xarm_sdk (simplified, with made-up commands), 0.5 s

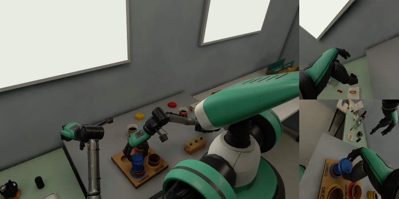R 382 86 132, 0 0 -100, 52 85 0, 47, tips 16 16 124, 24 78 125, 6 77 124, -10 43 56, -22 42 51. L 588 262 213, 34 3 -94, -94 -7 -34, 80, tips 15 1 124, 24 -94 125, 7 -94 125, -10 -40 66, -22 -39 59. Base. Camera -85 537 852, 56 -63 -54, -73 -68 3
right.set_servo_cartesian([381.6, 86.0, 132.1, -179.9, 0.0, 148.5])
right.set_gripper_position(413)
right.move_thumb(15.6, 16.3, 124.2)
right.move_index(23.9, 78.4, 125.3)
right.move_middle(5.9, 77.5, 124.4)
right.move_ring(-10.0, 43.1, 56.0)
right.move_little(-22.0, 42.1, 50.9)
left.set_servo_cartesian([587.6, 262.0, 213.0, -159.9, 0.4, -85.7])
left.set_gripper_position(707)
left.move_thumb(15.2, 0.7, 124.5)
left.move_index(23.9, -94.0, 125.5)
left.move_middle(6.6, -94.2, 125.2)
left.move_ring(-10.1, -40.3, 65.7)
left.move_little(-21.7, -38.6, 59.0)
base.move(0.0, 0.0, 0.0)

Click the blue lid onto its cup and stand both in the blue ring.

right.set_servo_cartesian([379.9, 84.9, 140.0, -179.8, 0.0, 148.5])
right.set_gripper_position(284)
right.move_thumb(16.9, 28.4, 122.7)
right.move_index(22.6, 71.1, 124.7)
right.move_middle(5.9, 71.8, 123.4)
right.move_ring(-10.3, 42.6, 55.8)
right.move_little(-21.2, 41.3, 51.6)
left.set_servo_cartesian([587.4, 261.9, 212.9, -159.9, 0.4, -85.7])
left.set_gripper_position(708)
left.move_thumb(15.3, 0.6, 124.5)
left.move_index(23.9, -94.0, 125.4)
left.move_middle(6.6, -94.4, 125.2)
left.move_ring(-10.2, -40.4, 65.3)
left.move_little(-21.2, -38.5, 58.9)
